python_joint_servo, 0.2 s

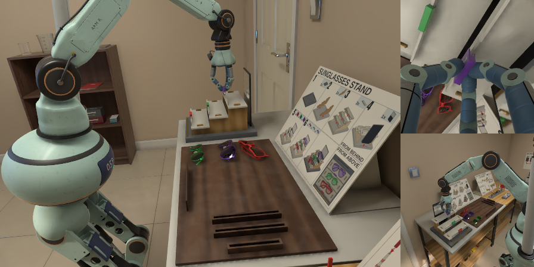R joints -27 33 82 -5 58 29, 498 252 177, 0 -1 -100, 100 1 0, 2, tips 0 -13 146, 5 6 144, -5 6 144. Torso joints 276. Base. Camera 386 -872 473, 0 92 -40, 100 -3 -9
arm.servo_j([-0.467, 0.580, 1.437, -0.080, 1.010, 0.499])
arm.gripper.move(0.002)
arm.move_thumb(0.000, -0.013, 0.146)
arm.move_index(0.005, 0.006, 0.144)
arm.move_middle(-0.005, 0.006, 0.144)
torso.move(0.276)
base.move(0.000, 0.000, 0.000)

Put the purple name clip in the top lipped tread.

arm.servo_j([-0.478, 0.599, 1.404, -0.076, 1.019, 0.507])
arm.gripper.move(0.035)
arm.move_thumb(0.000, 0.017, 0.125)
arm.move_index(-0.027, -0.015, 0.112)
arm.move_middle(0.025, -0.015, 0.113)
